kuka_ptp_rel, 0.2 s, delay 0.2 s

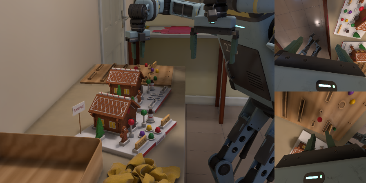R joints 130 68 -104 117 -84 89 127, 430 -341 135, 0 0 -100, -98 -20 0, 33. L joints 147 58 -101 118 -66 98 -81, 401 271 265, 0 0 -100, 64 -77 0, 110. Torso joints 436. Base. Camera 920 1105 501, -30 -89 -34, -95 32 -1

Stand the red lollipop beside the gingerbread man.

R: PTP_REL {A1 -0.92, A2 0.49, A3 -0.34, A4 -0.26, A5 -0.85, A6 -0.91, A7 -0.73}
L: PTP_REL {A1 0.05, A2 -0.03, A3 0.03, A4 0.09, A5 0.05, A6 0.00, A7 0.13}
